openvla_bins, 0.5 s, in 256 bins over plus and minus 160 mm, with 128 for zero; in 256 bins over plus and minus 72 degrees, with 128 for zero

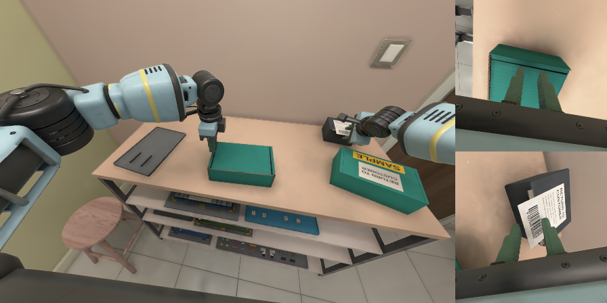R 509 -77 644, 24 4 97, 24 -97 -2, 32. L -51 -20 541, 1 68 73, 14 -72 68, 22. Base. Head 6 44. Camera 480, 0 -72 -70

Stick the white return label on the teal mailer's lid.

129 120 125 127 128 128 0 128 128 128 128 128 128 50 128 128 128 128 128
